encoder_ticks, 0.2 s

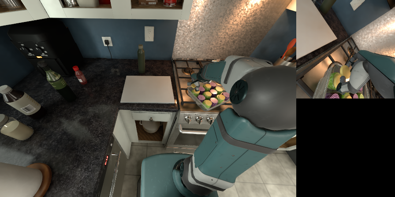R joints 16 6 119 16 -22, 545 -135 1032, 1 -23 -97, 100 2 0, 21, tips 16 22 107, 17 71 108, 6 44 67. Torso joints 592. Base. Head 0 50. Camera 17 173 1539, 64 0 -77, 0 -100 0
2228,2115,3399,2232,1802,21,16,22,107,17,71,108,6,44,67,592,0,0,2048,2049,2617

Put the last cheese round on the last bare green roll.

2291,2150,3361,2232,1791,6,17,25,106,18,68,107,6,44,65,592,0,0,2048,2049,2617
